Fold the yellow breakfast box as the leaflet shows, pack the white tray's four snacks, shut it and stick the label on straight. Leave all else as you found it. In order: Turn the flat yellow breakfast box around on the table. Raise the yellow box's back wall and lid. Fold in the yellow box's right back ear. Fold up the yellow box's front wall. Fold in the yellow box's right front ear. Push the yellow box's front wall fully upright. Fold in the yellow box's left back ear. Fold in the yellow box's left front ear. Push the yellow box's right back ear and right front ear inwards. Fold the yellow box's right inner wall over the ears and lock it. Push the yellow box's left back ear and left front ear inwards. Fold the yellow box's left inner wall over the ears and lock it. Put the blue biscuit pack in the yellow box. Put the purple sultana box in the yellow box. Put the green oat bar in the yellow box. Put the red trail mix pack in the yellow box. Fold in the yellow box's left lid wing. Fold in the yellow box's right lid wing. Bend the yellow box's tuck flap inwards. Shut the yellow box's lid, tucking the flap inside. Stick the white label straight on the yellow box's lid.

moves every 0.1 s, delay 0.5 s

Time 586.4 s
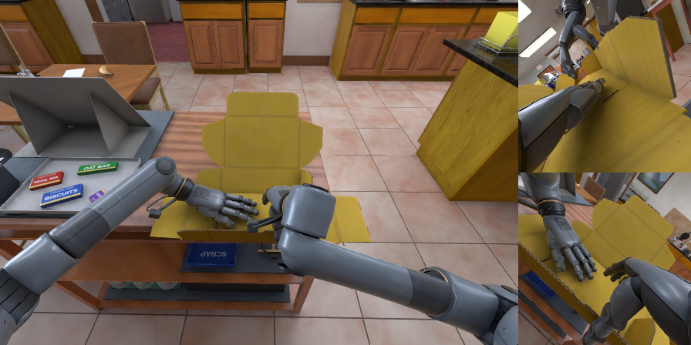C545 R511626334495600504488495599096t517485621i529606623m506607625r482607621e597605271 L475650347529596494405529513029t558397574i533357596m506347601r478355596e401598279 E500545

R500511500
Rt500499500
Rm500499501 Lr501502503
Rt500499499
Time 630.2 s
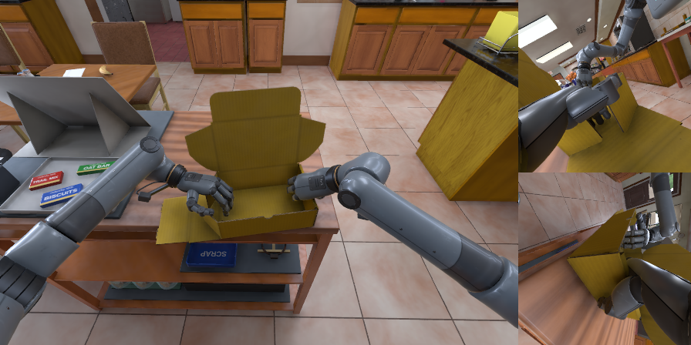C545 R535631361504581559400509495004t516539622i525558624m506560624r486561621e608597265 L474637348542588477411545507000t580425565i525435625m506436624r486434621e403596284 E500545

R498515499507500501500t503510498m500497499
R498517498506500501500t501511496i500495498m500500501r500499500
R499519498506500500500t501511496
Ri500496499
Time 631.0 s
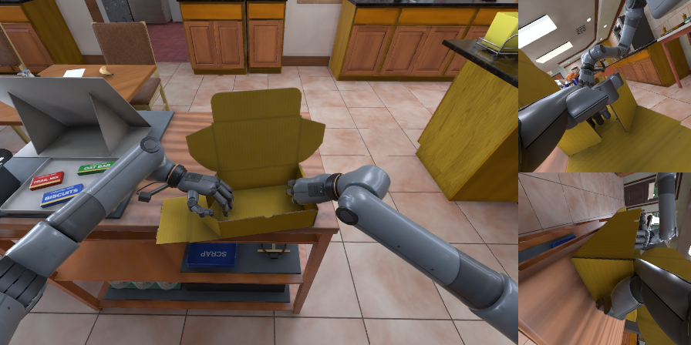C545 R534632361503572569400507497006t517535623i524557623m506558622r486559620e608600261 L474637348542588477411545507000t580425565i525435625m506436624r486434621e403596284 E500545

R499516500504499501500t503521492i499491496m500497499r500498499 L500503500t501498496m500496501
R499514501502499500500t503522491i499490496 L500496500t501497495m500495501
R498510503499499500500t504523491m500497499r500498499 L501484501t501498496e492492499
R498506505497499500500 L500473501t500500501m500501500
R498504506497499499500 L499470502t500501503
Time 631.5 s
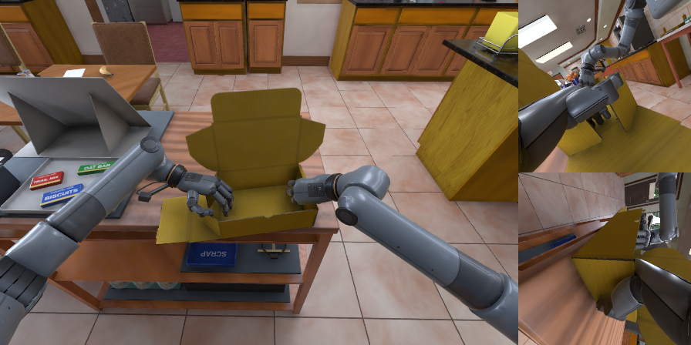C545 R534632361503573569400508496006t516535623i524557624m506558623r486558621e608600261 L474637348542588477411545508000t580425565i525435625m506436624r486434621e403596284 E500545

Rt504521492 L499481502
R501504501 Lt500501502m500502500
hold
hold
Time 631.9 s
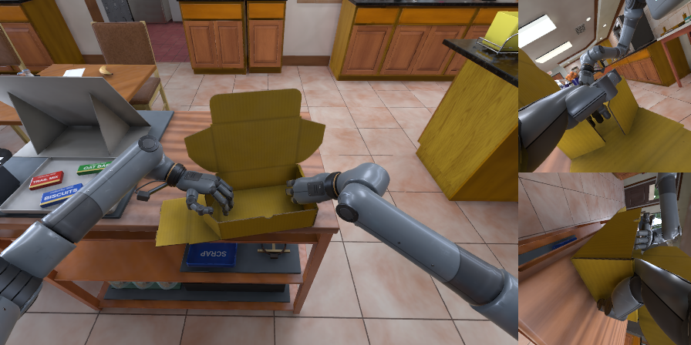C545 R533632361502575566400508495004t515536622i524556623m506558623r486558620e608599262 L474634347541588478411544508000t581422560i525435625m506432625r486434621e401595283 E500545

R500500500500500500500 L500500500
hold
hold
R500501500
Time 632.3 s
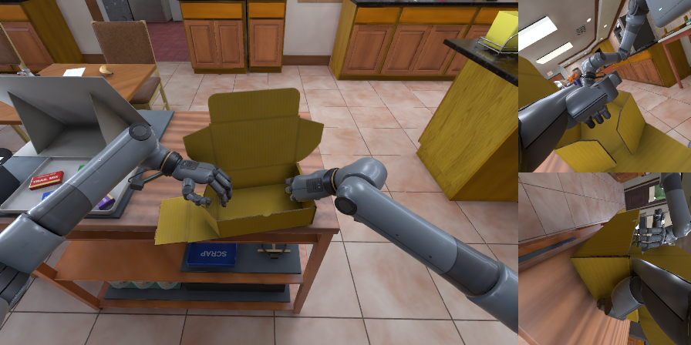C546 R533632362502576565401508493004t516537622i524557624m506558623r486558620e608598264 L474626347541588478410544508000t581423563i525435625m506434625r486434621e399592283 E500545

hold
L500500500
R501501500499500500500 L500497500
L500494499
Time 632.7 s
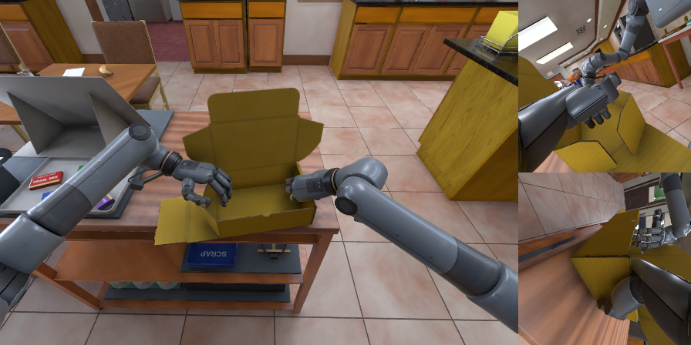C546 R533632362502576565401508493004t516537622i524557624m506558623r486558620e608598264 L474626347542588478411544508000t581424564i525435625m506435625r486434621e399592283 E500545

R502502499 L500493499
R502502499499501500500t503520492i499488495m500496498 L499491499501500500500
R501502498 L498482499
R501502497499501500500 L492478500
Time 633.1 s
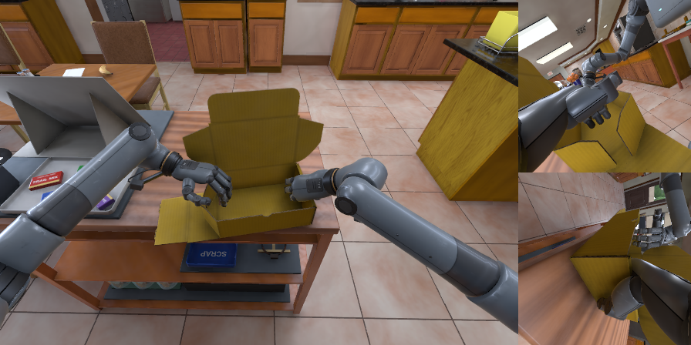C546 R533632362502576565401508493004t516537622i524557624m506558623r486558620e608598264 L474625347542588478411544508000t581424563i525435625m506435625r486434621e399592283 E500545

R501502493499503499500 L479482501
R501502489499505499500 L467489500
R501502486499506500500 L459496500500500501500
R501502485499506500500 L456501500501499503500e485489489
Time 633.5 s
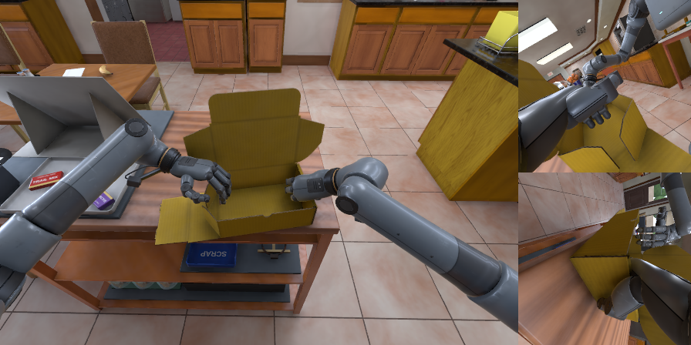C546 R533632362502577564401508494004t516537622i524557624m506558623r486558620e608598264 L474621347542588479411544508000t581424564i525435625m506435625r486434621e398591283 E500545

R501502485500506500500 L456508498504497508500
R502502486500506500500 L457513497507495513500
R502502488499505500500 L458516495509493516500
R501502492499504500500 L463517494510493516500
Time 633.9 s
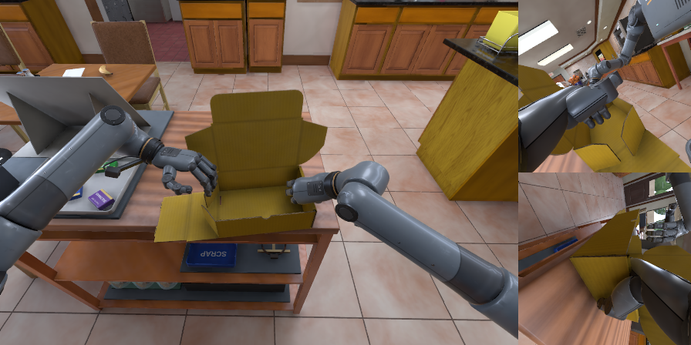C546 R534632358506577563400508500004t516537622i524557624m506558623r486558620e609599260 L461614347541589479410543508000t581424564i525435625m506435625r486434621e393587280 E500545

R500502496 L471514495508495514500
L481509497505497510500
L491505499
L498502500501499501500
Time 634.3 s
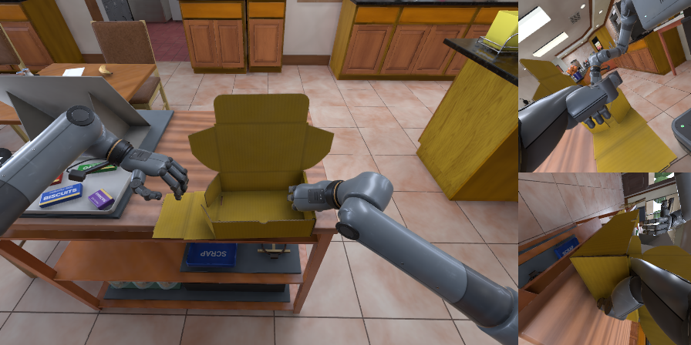C546 R534631353511577563401508507004t516537622i524557624m506558623r486558620e609601256 L444618347530595488405531506000t581424564i525435625m506435625r486434621e387582274 E500545

hold
hold
hold
hold
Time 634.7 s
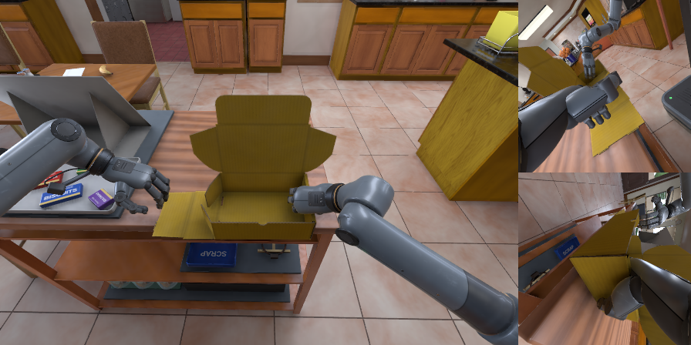C546 R534631351512577562401508510004t516537622i524557624m506558623r486558620e609602254 L432623345513599500401513502000t581424564i525435625m506435625r486434621e381578265 E500545

L500499500
L500499499
hold
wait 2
Rt501513495i499492497m500498499r500499500
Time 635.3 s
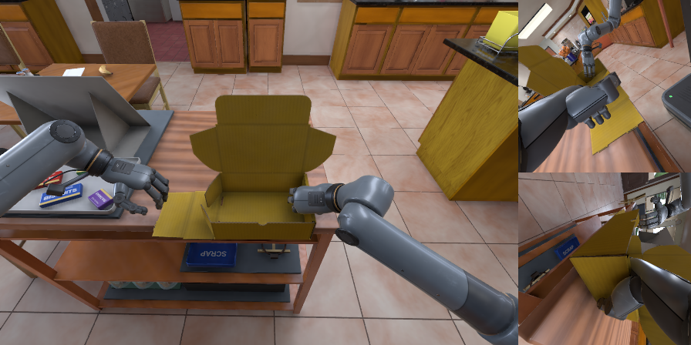C546 R534631351512577562401508510004t516537622i524557624m506558623r486558620e609602254 L432624345513599500401513501000t581424564i525435625m506435625r486434621e380578265 E500545

R500501499t500503499i500498499m500499500r500499500
R500499499499500500500t500499500i500501500m500501500r500501500
R500495500497499500500t500499500i500501500m500502500r500502500
R500484499491499502500t500499500i500502500m500502500r500503500
R500471498484498504500t500498500i500502500m500503500r500503500
R499461498479498505500t500492500i501508500m500507500r499507500
R496456499475499506500t501490501i501509501m500509501r499508501
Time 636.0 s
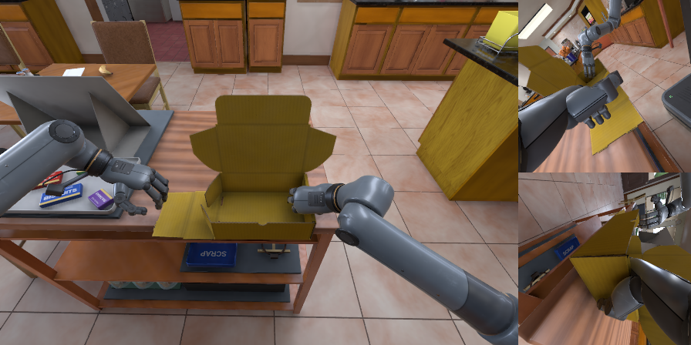C546 R534631351512577562401508510006t515536622i525558624m506559623r486558620e609602254 L432623345513599500401513501000t581424564i525435625m506435625r486434621e380577264 E500545

R488464500474502505500r499507501
R480478502474506503500r500504501
R474494503475509501500i500502500r500502500
R471507504479510499500
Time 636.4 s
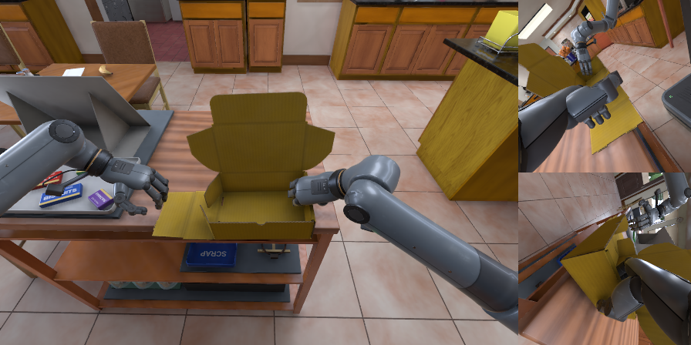C546 R534621350507589545400505506013t515532623i525562624m506563623r486562620e611595263 L432623345513599500401513501000t581424564i525435625m506435625r486434621e380577264 E500545

R474522504486508499500
R479534503492505500500
R486538502497502500500
R491536501
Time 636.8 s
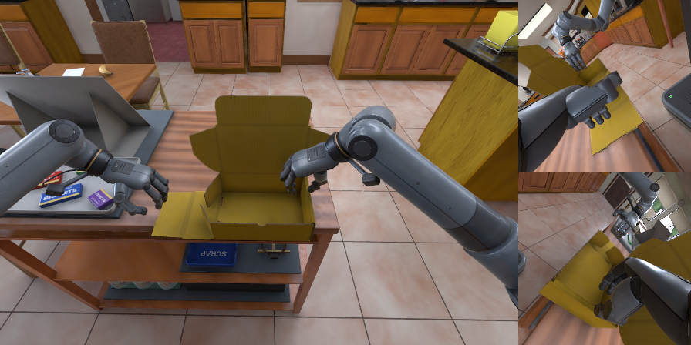C546 R528611349503599513401502511028t516525623i526569625m506570624r485569621e606590276 L432623345513599500401513501000t581424564i525435625m506435625r486434621e380577264 E500545

R495528501 L500500500
R498521500
R500514500
R500509499
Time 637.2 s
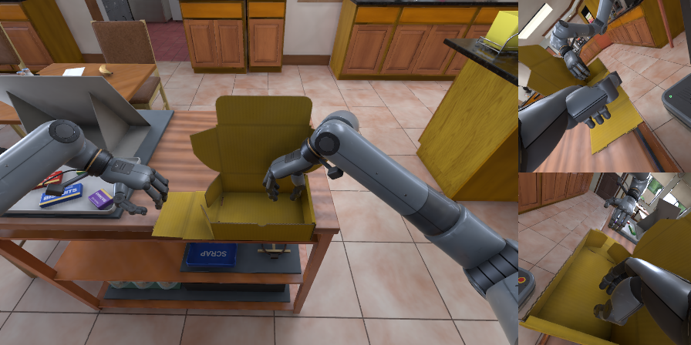C546 R518622350504600493402506520029t516524624i526570625m506570624r485570621e597592285 L432623345513599500401513501000t581424564i525435625m506435625r486434621e380577264 E500545

Rm500502501
R502509500
Ri500502501m500503502
Ri500503501m500504502
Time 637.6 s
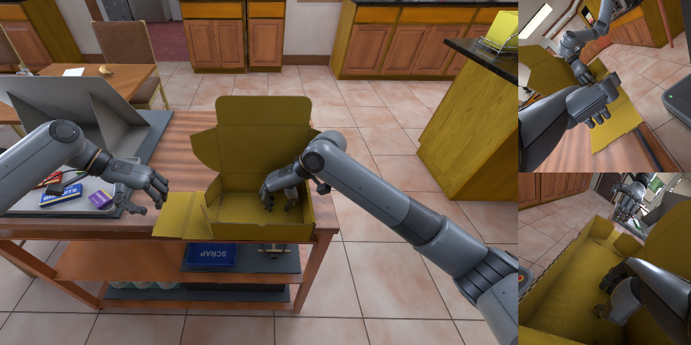C546 R516633351504600494402505520028t516524624i526569624m506569623r485570621e594597284 L432623345513599500401513501000t581424564i525435625m506435625r486434621e380578264 E500545

Lt497493503i502479501m500473505r498475503
Rm500505503 Lt488480508i506439487m500420484r493427481
Ri500504501 Lt479474510i507431476m500417475
Rm500506503 Li506449475
Lt482488503
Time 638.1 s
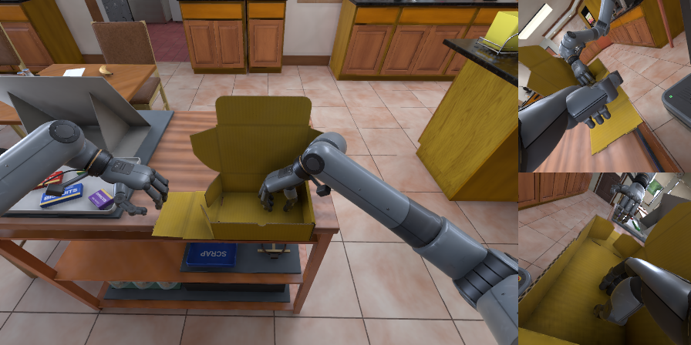C545 R515633351503600495402504520027t516524624i525568624m506568623r485570621e594597284 L432623345513599500401513501000t581424563i525435625m506435625r486434621e380578265 E500545

Ri500505501m500506503 Lt493497501i501490491r499492493
Rm500507503 Lt496498500i501494494r499494494
hold
hold
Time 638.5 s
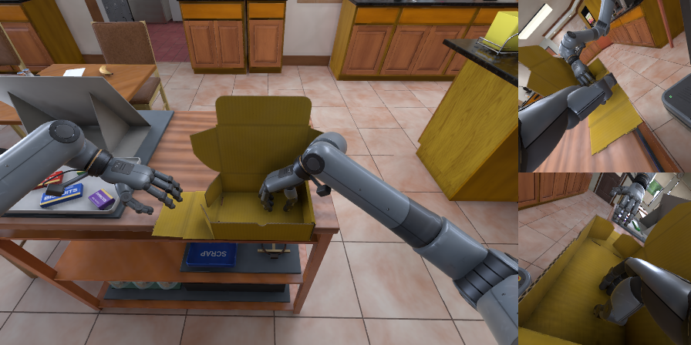C545 R515633351503600495402504520028t516524624i525568624m506568624r485570621e594597284 L432623345513599500401513501016t574408570i530384617m506368619r480374612e380578265 E500545

Ri500505501m500508503 L498509504t500500501r500501500
L497519506499501500500r500501500
R501509500m500508504 L499530504t499500500r500497496e505509504
Ri500505501 L504535503t498499500e505509502
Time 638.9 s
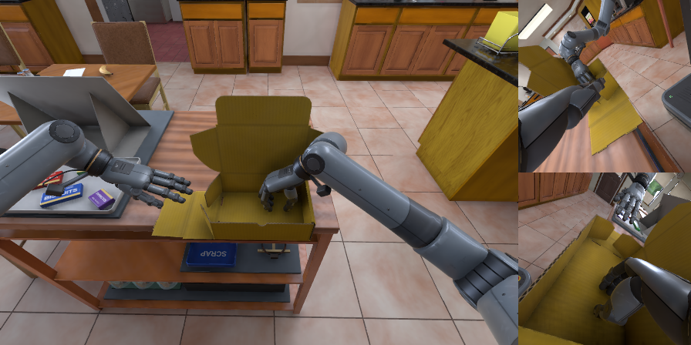C545 R516633351503600495402504520028t516524624i526569624m506568624r485570621e594597284 L432623345513599500401513501027t559397574i533359598m506348602r478356598e380578265 E500545

L515527501e506511502
Rm500509504 L526515501
R501509500i500505501 L533506500t501500500
Rm500510504 L536504500
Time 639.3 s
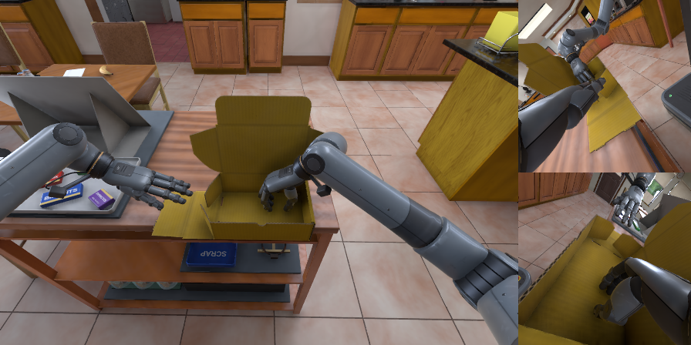C545 R516633351503600495402504520029t516524624i526569624m506569624r485570621e594597284 L431628346513599500401513502028t559397574i533357596m506348602r479361603e382580266 E500545

L538503502
Rm500510504 L540504502
Rm500511504 L543504503r500496495
L544504504r500496494
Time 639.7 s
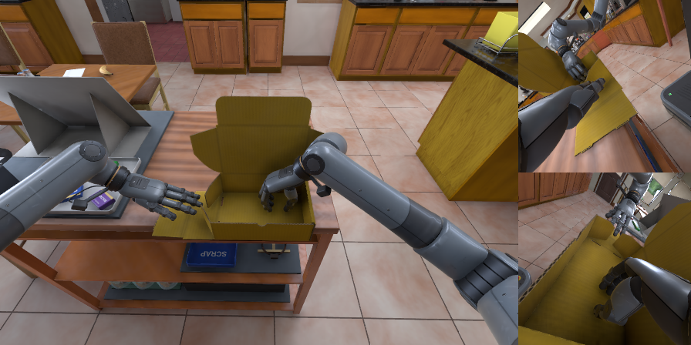C545 R516633351503600495402504520029t516524624i526570625m506569624r485570621e594597284 L437638346513599499401513502028t558397574i533357596m506348602r478359601e384584267 E500545

L541504503r500496494
Rm500511504 L534504500r500496494
Rm500512504 L521503497t499500500r500497494
L509502496
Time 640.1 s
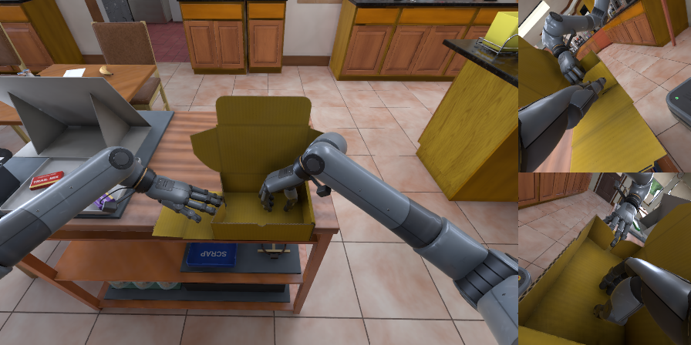C545 R516633351503600495402504520029t516524624i526570625m506569624r485570621e594597284 L453639346513599500401513502029t560397574i533358597m506347601r479359601e388588271 E500545

L502502500t499500500r500499497
Ri500503501m500512504 L500502506r500501500
L500501514t499499500r500500501
Rm500513504 L500500520t501500500r500501501
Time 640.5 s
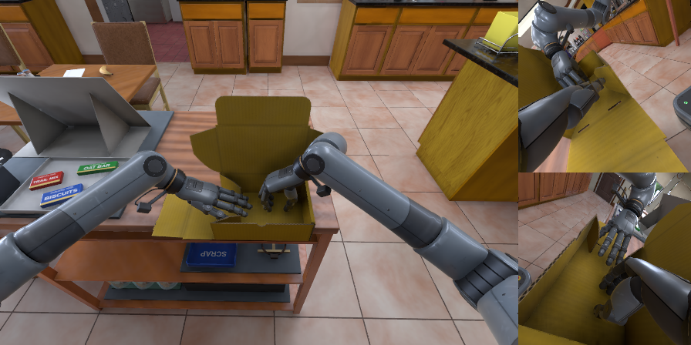C545 R515633351503600495402504520029t516524624i526571625m506569624r485570621e594597284 L470641346513599499401513502028t559397574i533357596m506347601r478358600e393592276 E500545

Ri500503500 L499500517t499500500r500500501
L499500511t501500500
L495497501r500501502
Ri500502500 L491492494r500501501
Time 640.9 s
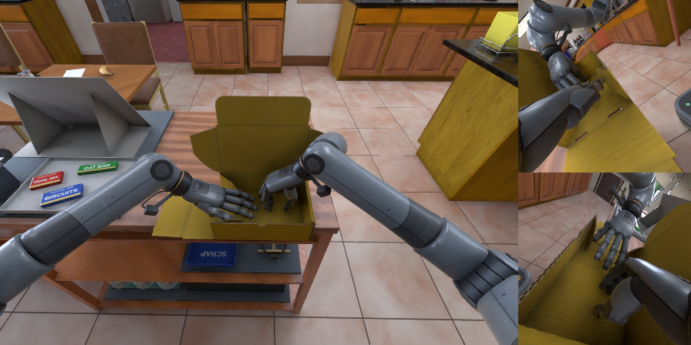C545 R516633351503600495402504520029t516524624i526571625m506569624r485570621e594597284 L473641346513599500401513503028t557397574i533357596m506347601r478356595e395593278 E500545

Ri500501500 L486483491r500500501e484488491
Rm500514503 L483473492
L482465495
Ri500501500m500514504 L482464497
